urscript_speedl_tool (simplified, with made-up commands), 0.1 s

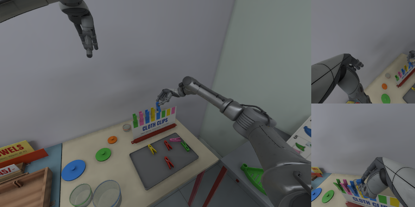R 19 460 685, -65 67 -36, -50 -1 87, 0, tips 17 41 132, 18 62 134, 7 49 68, -11 47 60. L -222 99 489, 0 100 0, 32 0 -95, 104, tips 9 10 133, 25 -112 135, 7 -113 135, -11 -113 131. Base. Camera 737, 0 56 83, 100 0 0

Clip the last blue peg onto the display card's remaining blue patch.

right: speedl(in_tool([-0.037, 0.052, -0.019, 0.00, 0.45, 0.01]), a=5)
right: rq_move(255)
right: set_thumb([0.000, 0.000, 0.000])
right: set_index([0.002, 0.001, -0.009])
right: set_middle([0.000, 0.000, 0.000])
right: set_ring([0.000, 0.000, 0.000])
left: speedl(in_tool([0.001, -0.004, 0.001, 0.00, 0.00, 0.00]), a=5)
left: rq_move(0)
left: set_thumb([0.000, 0.000, 0.000])
left: set_index([0.000, 0.000, 0.000])
left: set_middle([0.000, 0.000, 0.000])
left: set_ring([0.000, 0.000, 0.000])
set_base([0.000, 0.000, 0.00])
